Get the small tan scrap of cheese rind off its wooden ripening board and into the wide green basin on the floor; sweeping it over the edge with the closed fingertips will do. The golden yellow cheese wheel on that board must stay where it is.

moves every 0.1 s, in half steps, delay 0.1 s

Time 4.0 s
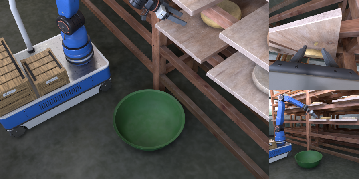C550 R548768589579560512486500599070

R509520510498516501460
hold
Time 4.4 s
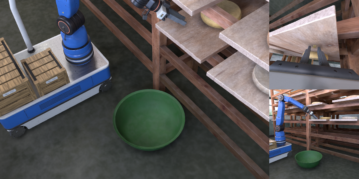C550 R550772591580560504495500600030

hold
hold
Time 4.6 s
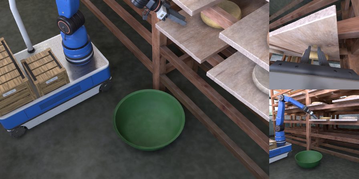C550 R550772591580560504494500600025

hold
hold
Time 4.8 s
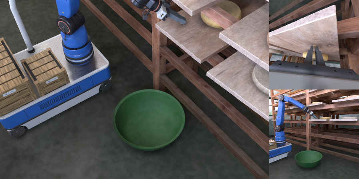C550 R550772591580560504494500600012

R487488492499502498500
R475480479499504498500
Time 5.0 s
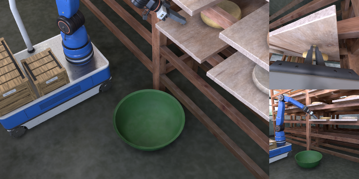C550 R549771590580560504495500600012

R458472467501506497500
R446472454502508499500
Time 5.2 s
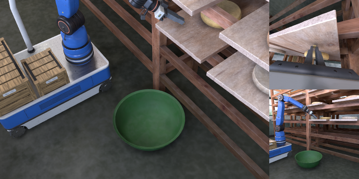C550 R545769587580560503497500600012

R432472442501510502500
R422476432499514504500
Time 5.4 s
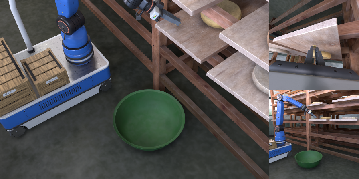C550 R541767582580560501500499600012

R417488427499516504500
R417502427500516506500
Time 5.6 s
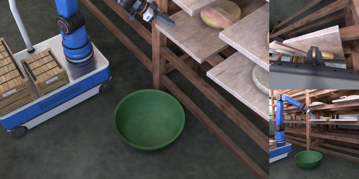C550 R532765575579561496505500600012

R421524428499518511500
R426542431500520513500
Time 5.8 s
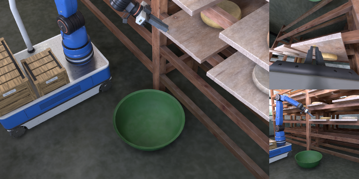C550 R521767565577564491512500599012

R437564438500522515500
R445580446499522517500
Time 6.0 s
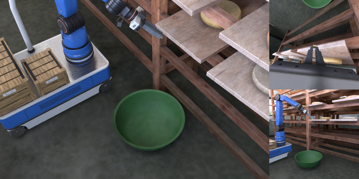C550 R516772559574566487518500598012

R459592456499520517500
R468598464501520516500
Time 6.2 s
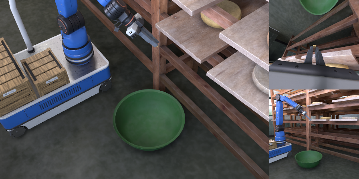C550 R510784553567572480527502596012

R474600470501518516500
R478600476498518515500
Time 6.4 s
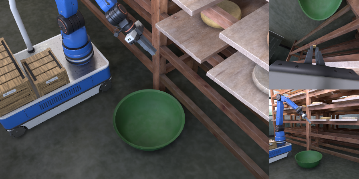C550 R508793550562575477532502595012

R483598478498518513500
R486598483500516513500
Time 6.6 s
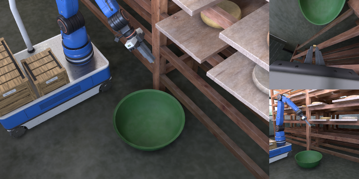C550 R506804548557578473538505592012

R489596485500516513500
R490594487499514511500
